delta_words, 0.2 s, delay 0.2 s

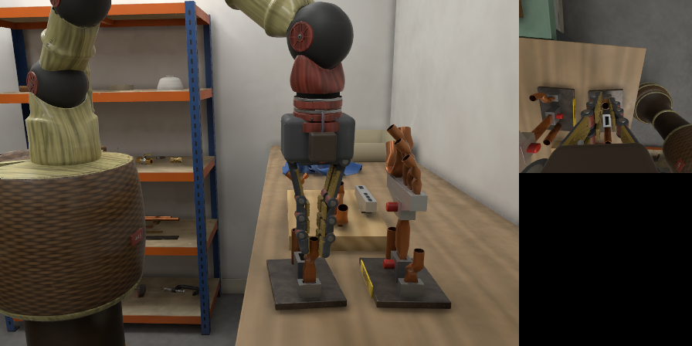R 74 228 575, -1 100 7, -100 0 -6, 13. Camera 345, 0 22 98, 100 2 0

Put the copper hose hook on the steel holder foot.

R left 1 down 9 close 13
